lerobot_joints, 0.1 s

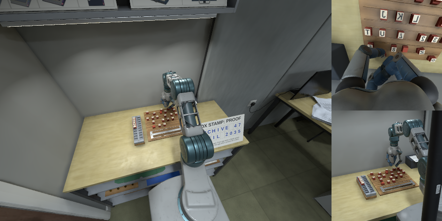R joints 13 -12 50 67 0 63 -52, 718 -50 72, 0 0 -100, 63 77 0, 21, tips 0 -20 157, -23 0 97, 0 20 157, 15 0 129. Torso joints 578. Base. Camera 19 143 753, 68 -17 -71, -24 -97 0
{"j1.pos": 12.9, "j2.pos": -11.6, "j3.pos": 50.3, "j4.pos": 66.5, "j5.pos": 0.5, "j6.pos": 63.4, "j7.pos": -52.4, "grip.pos": 13, "thumb_x.pos": 0.0, "thumb_y.pos": -19.8, "thumb_z.pos": 157.0, "index_x.pos": -22.8, "index_y.pos": 0.0, "index_z.pos": 96.8, "middle_x.pos": 0.0, "middle_y.pos": 19.9, "middle_z.pos": 157.1, "ring_x.pos": 14.9, "ring_y.pos": 0.0, "ring_z.pos": 128.5, "t1.pos": 578.3, "forward.pos": 0.0, "left.pos": 0.0, "turn_left.pos": 0.0}

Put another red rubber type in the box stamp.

{"j1.pos": 15.3, "j2.pos": -11.2, "j3.pos": 55.3, "j4.pos": 57.3, "j5.pos": 0.8, "j6.pos": 67.5, "j7.pos": -71.4, "grip.pos": 13, "thumb_x.pos": 0.0, "thumb_y.pos": -19.7, "thumb_z.pos": 157.0, "index_x.pos": -23.5, "index_y.pos": 0.0, "index_z.pos": 98.4, "middle_x.pos": 0.0, "middle_y.pos": 19.9, "middle_z.pos": 157.0, "ring_x.pos": 18.1, "ring_y.pos": 0.0, "ring_z.pos": 125.5, "t1.pos": 578.3, "forward.pos": 0.0, "left.pos": 0.0, "turn_left.pos": 0.0}
